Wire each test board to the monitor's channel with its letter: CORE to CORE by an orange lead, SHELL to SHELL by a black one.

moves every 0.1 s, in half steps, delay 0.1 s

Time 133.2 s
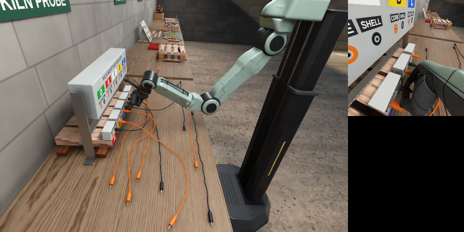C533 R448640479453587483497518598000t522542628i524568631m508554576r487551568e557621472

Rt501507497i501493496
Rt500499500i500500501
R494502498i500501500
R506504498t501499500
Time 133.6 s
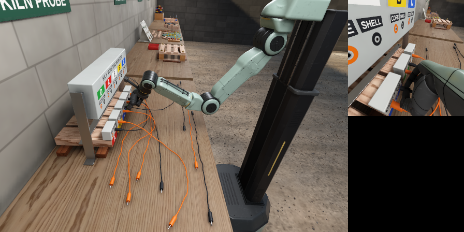C533 R447640479453587483497518598000t521542628i524568632m508554576r487551568e557621472

R522506499t501504499i501494497m500498513r500497512
R530508499t502513495i503486493m500498510r500497509
R528508499t502520490i504481488m500499504r500499504
Rt502522488i504479486m500500496r500500497
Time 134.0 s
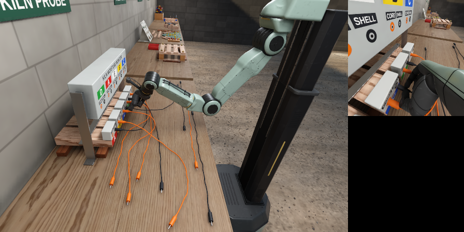C533 R451641479453586482497518598000t523542629i525568631m508552585r487548576e560623472

Rt502522487
Rt503520488i504481487m500500496r500500497
R498496500m500500496r500501497
R494496500t502519489i504482489r500501497
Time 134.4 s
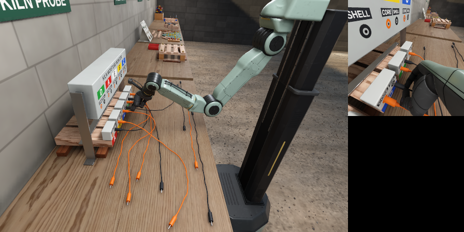C533 R452642479453587482497518598000t523545628i525565630m508552581r487548573e561624472

R490494500t502515491i503485491m500501497r500501497
R484496498t503517490i504483490r500501497
R482498496t503519489i504481488m500501498
R478496493t503520488i504480487m500501499r500502498
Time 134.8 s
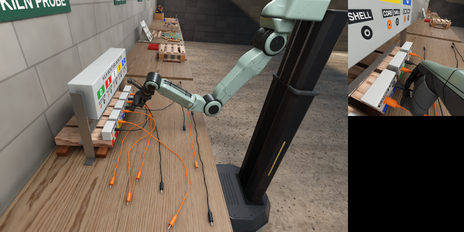C533 R452642479454587483497518598000t522545628i525565630m508553577r487550569e560623472

R474496493t504520488
R472496493
R474498493
hold
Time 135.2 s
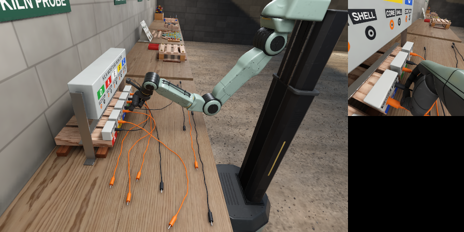C533 R450642479454587483498518598000t521546628i525565630m508554576r487552567e559622472

hold
R474498493
hold
hold
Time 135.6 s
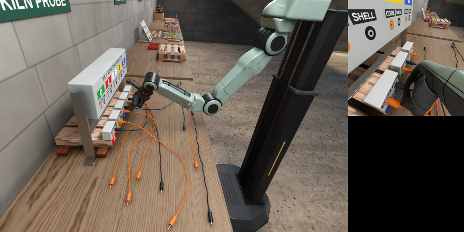C533 R450642479453587483498518598000t521546628i525565630m508554576r487552567e559622471

R480498495t503513493i503487492m500499503r500499503
R486498498t501501498i500500498m500499507r500497507
R494500498t501491501i499510500m500497510r500499509
R500500500t501490502i499511501m500500506r500499507
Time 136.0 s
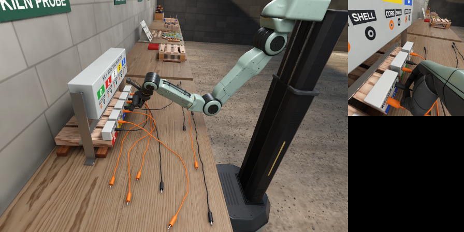C533 R450642479453587483498518598000t522545627i525567629m508553581r487550572e559622472

R504496500t500489502i498511501m500500503r500499506
R506494502t500492502i499505501m499501505
R506492502t500497500i500501500
R506490502t500501500i500498500r500500501
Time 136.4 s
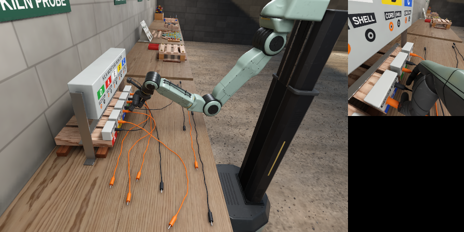C533 R451641479453587482497518598013t522533629i523578631m508552588r487548579e560623472

R512486506502502500500t500503499
R518482516502506500500i500499500
R523482535500512500500
R529486555500516498500
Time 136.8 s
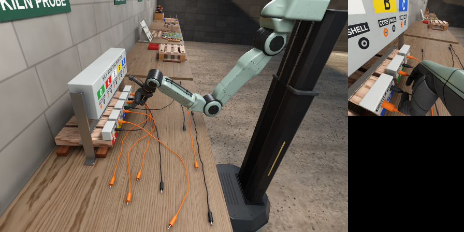C533 R454637482452587485500517598010t522536629i523577631m508552590r487549580e561623472

R532492575500522496500
R534496587502526496500
R536498591502530498500
R538500591502530498500
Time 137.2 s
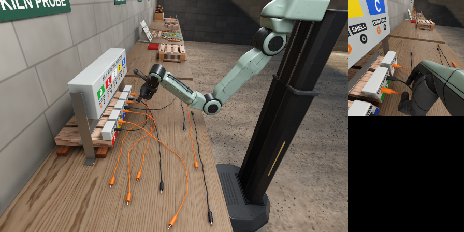C533 R462636499452588493518517597010t522536628i523577631m508552590r487549580e562624477

R538500593504528496500
R540502593504528496500
R540504593504530498500
R542504591502530498500
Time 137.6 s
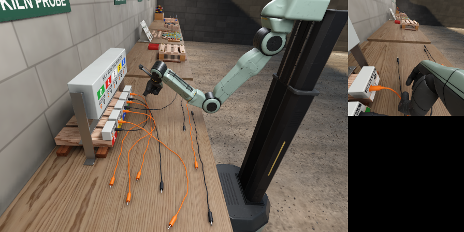C533 R470636520453588505539515591010t522536628i523577631m508552590r487549580e563625483

R544502591504528498500
R544504591504528498500
R544506589504528498500
R544504589506528500500
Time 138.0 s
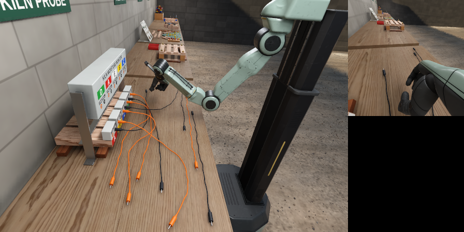C533 R480637541457589517558513581010t522536628i523577631m508552590r487549580e564626490

R544506587506528500500
R546506587504528498500
R548506587504528498500
R550508587504528498500
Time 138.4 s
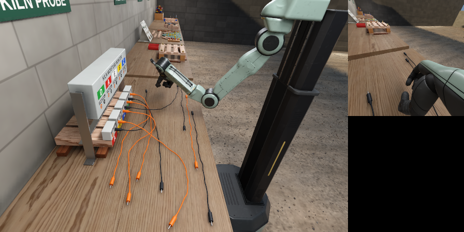C533 R490638561462588528573510567010t522536628i523577631m508552590r487549580e565625497

R550510587504530496500
R550510589504532496500
R552510587504530496500
R554510587504530496500
